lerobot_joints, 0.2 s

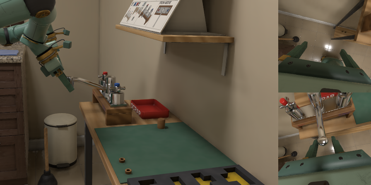R joints 128 15 -115 123 -138 86 88, 485 -35 105, 56 1 -83, 0 -100 -1, 45. L joints 72 68 -48 129 113 -118 -87, 473 309 120, 34 0 -94, 0 -100 0, 110. Torso joints 228. Base. Camera 390 -1170 385, 30 92 -25, 95 -29 4
{"right_j1.pos": 128.3, "right_j2.pos": 15.1, "right_j3.pos": -114.5, "right_j4.pos": 123.3, "right_j5.pos": -138.0, "right_j6.pos": 86.4, "right_j7.pos": 88.4, "right_grip.pos": 41, "left_j1.pos": 72.2, "left_j2.pos": 68.3, "left_j3.pos": -47.5, "left_j4.pos": 129.3, "left_j5.pos": 112.9, "left_j6.pos": -117.6, "left_j7.pos": -87.1, "left_grip.pos": 100, "t1.pos": 227.9, "forward.pos": 0.0, "left.pos": 0.0, "turn_left.pos": 0.0}

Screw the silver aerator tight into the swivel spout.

{"right_j1.pos": 128.3, "right_j2.pos": 15.0, "right_j3.pos": -114.7, "right_j4.pos": 123.5, "right_j5.pos": -138.4, "right_j6.pos": 86.4, "right_j7.pos": 88.7, "right_grip.pos": 46, "left_j1.pos": 72.2, "left_j2.pos": 68.3, "left_j3.pos": -47.6, "left_j4.pos": 129.3, "left_j5.pos": 112.9, "left_j6.pos": -117.6, "left_j7.pos": -87.1, "left_grip.pos": 100, "t1.pos": 227.9, "forward.pos": 0.3, "left.pos": 0.1, "turn_left.pos": 0.0}
